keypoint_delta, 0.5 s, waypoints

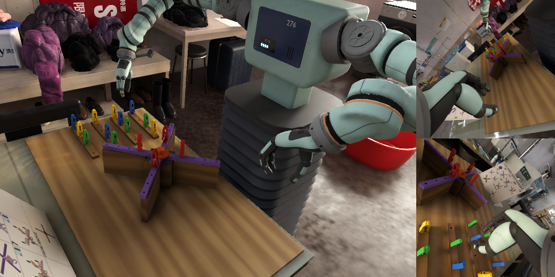R -254 516 1033, 0 100 -1, -21 -1 -98, 15, tips 13 20 104, 13 59 105, 5 37 62. L 174 362 447, 0 100 1, 85 1 -53, 31, tips 12 -18 104, 18 -61 105, 4 -62 105. Base. Camera 703, 5 55 83, 100 -9 0

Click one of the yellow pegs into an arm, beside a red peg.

R443555566512500490483500515t500500499i500500500m500500500 L500500500t500500500i500501500m500500500 B500500500
